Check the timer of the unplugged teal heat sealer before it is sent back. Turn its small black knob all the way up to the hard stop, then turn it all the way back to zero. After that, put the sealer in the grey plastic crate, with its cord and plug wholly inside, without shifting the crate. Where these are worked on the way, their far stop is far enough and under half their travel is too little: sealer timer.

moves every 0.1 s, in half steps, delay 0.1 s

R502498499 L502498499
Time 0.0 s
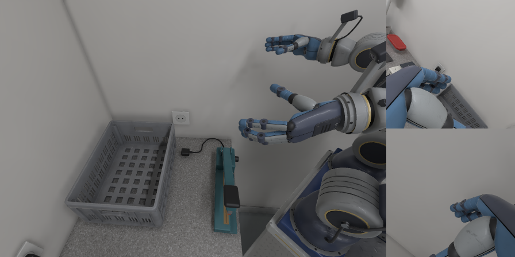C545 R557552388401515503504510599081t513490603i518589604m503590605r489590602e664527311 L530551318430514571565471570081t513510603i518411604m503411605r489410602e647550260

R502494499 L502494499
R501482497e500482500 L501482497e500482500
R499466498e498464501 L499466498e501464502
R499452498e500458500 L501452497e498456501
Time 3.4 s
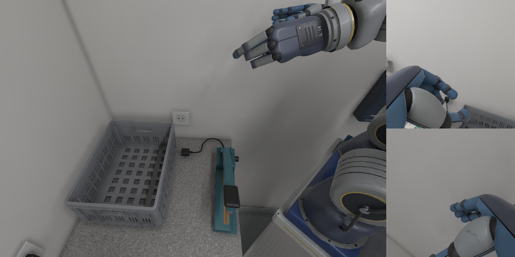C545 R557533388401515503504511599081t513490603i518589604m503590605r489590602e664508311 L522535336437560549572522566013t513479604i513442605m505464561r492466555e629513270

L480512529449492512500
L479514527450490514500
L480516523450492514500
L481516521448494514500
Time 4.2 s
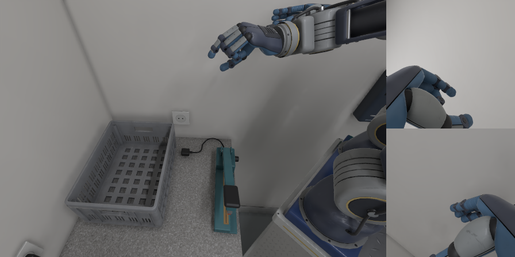C545 R557533388401515503504511599081t513490603i518589604m503590605r489590602e664508311 L512543346422561487557578527020t512484604i513438605m505463563r492466556e606500297

L480536523447500504500
L479542527446500502500
L479548532446500500500
L479554534447502498500
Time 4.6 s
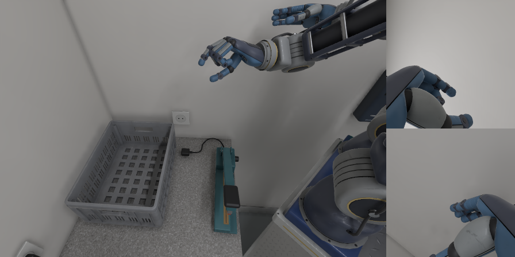C545 R557533388401515503504511599081t513490603i518589604m503590605r489590602e664508311 L507551351421551466555583497020t512484604i513438605m505463563r492466556e592499305

L480564538448504495500
L480572538448506493500
L481584540449510491500
L483596539451512490500
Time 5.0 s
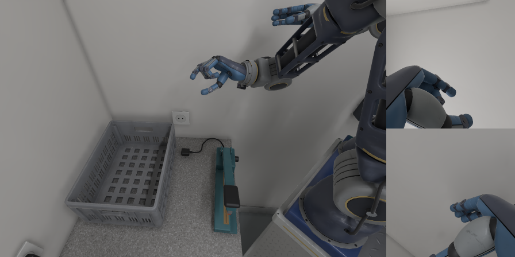C545 R557533388401515503504511599081t513490603i518589604m503590605r489590602e664508311 L502566359421537451558572462020t512484604i513438605m505463563r492466556e569503317

L489604539455514489500
L495608537458516486500
R501498497 L504608534466518486500
L516606531472520486500
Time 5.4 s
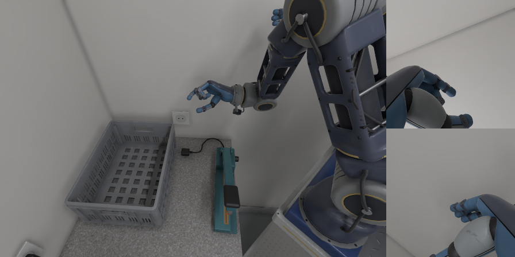C545 R557533388401515503504511599081t513490603i518589604m503590605r489590602e664508311 L500592369418527450557547432020t512484604i513438605m505463563r492466556e548518336

L527602527476520484500
L537598524482520483500
L548594520486518481500e491550557
L559590515490516480500e504548560
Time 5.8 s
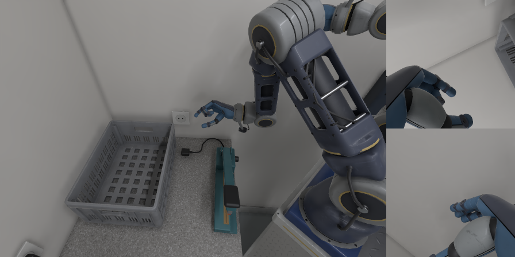C545 R557533388401515503504511599081t513490603i518589604m503590605r489590602e664508311 L506612374415529457551530419020t512484604i513438605m505463563r492466556e542528345

L571582513494516481500e510546558
L579576511494514481500e526542561
L585572509494512481500e529544560
L590570512492514482500e515556554
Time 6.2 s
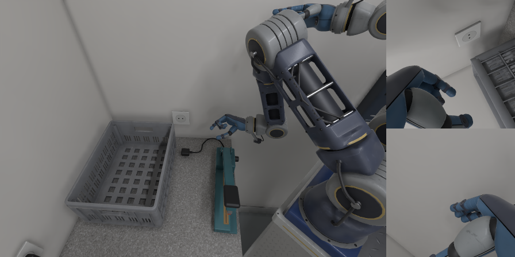C545 R557533388401515503504511599081t513490603i518589604m503590605r489590602e664508311 L522631378415539465544518412020t512484604i513438605m505463563r492466556e545538359

L594568512491516484500e510564551
L595566514488518487500e548552560
L593568515484520488500e581544565
L588572514482522491500
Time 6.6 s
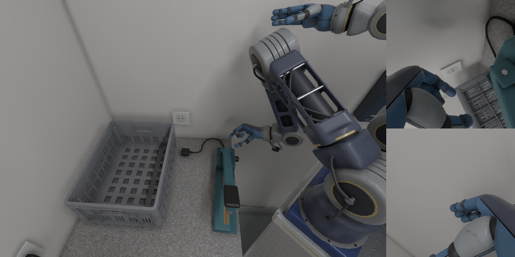C545 R557533388401515503504511599081t513490603i518589604m503590605r489590602e664508311 L543647382416546472534505406020t512484604i513438605m505463563r492466556e552551372

L579576511481522491500
L567576506481522493500
L555566502484520497500
L541552498487516498500
